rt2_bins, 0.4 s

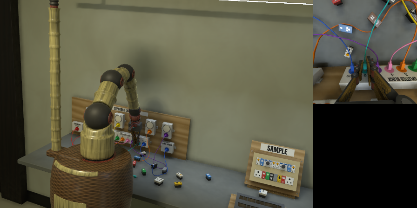R 777 118 86, 23 0 -97, 0 100 0, 11. Base. Camera -1086 -675 968, 91 32 -27, 35 -93 8

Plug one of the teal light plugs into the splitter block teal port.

0 136 128 130 128 128 128 255 128 128 128
